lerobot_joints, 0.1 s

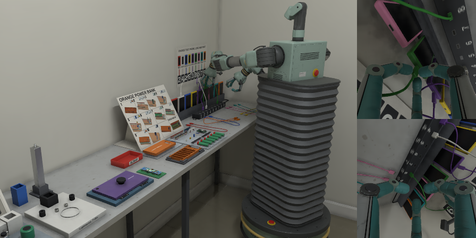R joints 38 2 -41 110 54 -118 62, 555 44 174, 59 31 -74, 66 34 67, 30, tips 0 -23 133, 20 11 132, -20 11 133. L joints 78 8 -71 47 80 -101 95, 726 137 168, 34 17 -93, -82 -43 -38, 15, tips 0 13 132, 16 -7 134, -14 -7 134. Torso joints 387. Base. Camera -1354 1568 679, 83 -48 -29, -50 -87 0
{"right_j1.pos": 38.2, "right_j2.pos": 1.8, "right_j3.pos": -40.6, "right_j4.pos": 109.7, "right_j5.pos": 54.2, "right_j6.pos": -117.6, "right_j7.pos": 62.1, "right_grip.pos": 21, "right_thumb_x.pos": 0.0, "right_thumb_y.pos": -23.1, "right_thumb_z.pos": 132.5, "right_index_x.pos": 20.4, "right_index_y.pos": 11.5, "right_index_z.pos": 132.3, "right_middle_x.pos": -19.6, "right_middle_y.pos": 11.2, "right_middle_z.pos": 132.7, "left_j1.pos": 77.5, "left_j2.pos": 7.7, "left_j3.pos": -70.6, "left_j4.pos": 46.7, "left_j5.pos": 79.9, "left_j6.pos": -100.8, "left_j7.pos": 95.4, "left_grip.pos": 11, "left_thumb_x.pos": 0.0, "left_thumb_y.pos": 13.0, "left_thumb_z.pos": 132.2, "left_index_x.pos": 15.8, "left_index_y.pos": -7.3, "left_index_z.pos": 134.0, "left_middle_x.pos": -14.5, "left_middle_y.pos": -7.0, "left_middle_z.pos": 133.7, "t1.pos": 386.8, "forward.pos": 0.0, "left.pos": 0.0, "turn_left.pos": 0.0}

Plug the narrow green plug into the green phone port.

{"right_j1.pos": 38.2, "right_j2.pos": 1.8, "right_j3.pos": -40.6, "right_j4.pos": 109.6, "right_j5.pos": 54.2, "right_j6.pos": -117.6, "right_j7.pos": 62.1, "right_grip.pos": 21, "right_thumb_x.pos": 0.0, "right_thumb_y.pos": -22.6, "right_thumb_z.pos": 132.1, "right_index_x.pos": 20.4, "right_index_y.pos": 11.6, "right_index_z.pos": 132.2, "right_middle_x.pos": -19.5, "right_middle_y.pos": 11.7, "right_middle_z.pos": 132.4, "left_j1.pos": 77.5, "left_j2.pos": 7.7, "left_j3.pos": -70.6, "left_j4.pos": 46.7, "left_j5.pos": 79.9, "left_j6.pos": -100.8, "left_j7.pos": 95.4, "left_grip.pos": 14, "left_thumb_x.pos": 0.0, "left_thumb_y.pos": 16.9, "left_thumb_z.pos": 132.4, "left_index_x.pos": 15.7, "left_index_y.pos": -8.9, "left_index_z.pos": 132.6, "left_middle_x.pos": -16.3, "left_middle_y.pos": -9.3, "left_middle_z.pos": 133.2, "t1.pos": 386.8, "forward.pos": -0.1, "left.pos": 0.1, "turn_left.pos": 0.0}
